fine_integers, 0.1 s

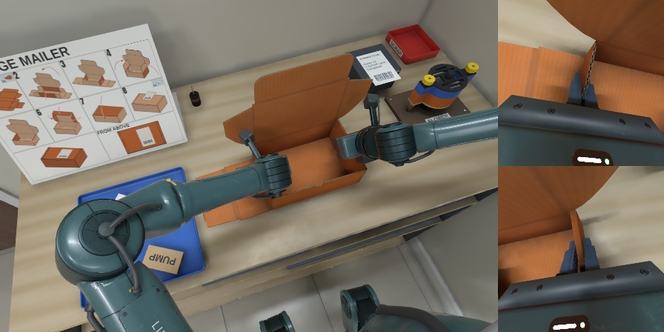R 518 -138 47, 58 2 -82, 2 -100 -1, 12. L 521 85 19, 50 0 -87, 0 -100 0, 2. Base. Camera 196 175 678, 46 -10 -88, -29 -96 -5
51836,-13832,4655,-29777,-212,-9446,1209,52083,8519,1877,30325,36,8134,219,0,0,0

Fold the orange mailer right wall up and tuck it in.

52089,-14261,2060,-29992,-188,-9133,870,52255,8667,367,30270,90,8340,32,1,-1,3
